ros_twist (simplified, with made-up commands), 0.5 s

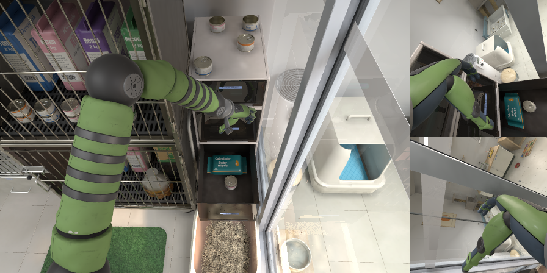R 504 72 1219, 35 93 10, 89 -30 -34, 118, tips 15 -28 141, 23 110 144, 6 110 144. L 401 810 854, -11 23 -97, -89 -45 0, 105, tips 15 19 143, 23 -101 144, 6 -101 144. Camera 356 158 1681, -7 59 -81, 100 4 -6

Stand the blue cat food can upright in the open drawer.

right_twist: {linear: {x: 0.000, y: 0.000, z: 0.000}, angular: {x: 0.00, y: 0.00, z: 0.00}}
right_gripper: {position: 0.118}
right_thumb: {thumb_x: 0.000, thumb_y: 0.000, thumb_z: 0.000}
right_index: {index_x: 0.000, index_y: 0.000, index_z: 0.000}
right_middle: {middle_x: 0.000, middle_y: 0.000, middle_z: 0.000}
left_twist: {linear: {x: -0.041, y: 0.005, z: 0.236}, angular: {x: -0.06, y: -0.03, z: 0.35}}
left_gripper: {position: 0.105}
left_thumb: {thumb_x: 0.000, thumb_y: 0.000, thumb_z: 0.000}
left_index: {index_x: 0.000, index_y: 0.000, index_z: 0.000}
left_middle: {middle_x: 0.000, middle_y: 0.000, middle_z: 0.000}
